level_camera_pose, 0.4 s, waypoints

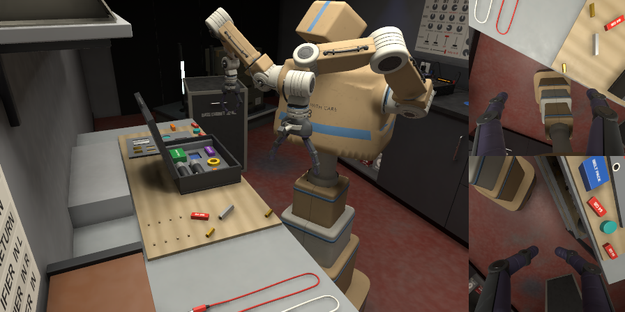R -21 550 1633, 0 100 0, -99 0 14, 26, tips 0 -22 146, 0 21 146. L 171 458 873, 0 100 0, -79 0 61, 126, tips 0 75 146, 0 -74 147. Base. Camera 686, 0 45 90, 100 1 0
R495637658500600500401500514026t500500500i500500500 L543614468500600500421500561126t500500500i500500500 B500500500

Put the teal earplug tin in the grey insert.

R480643659500600498403499474052t500487500i500513500
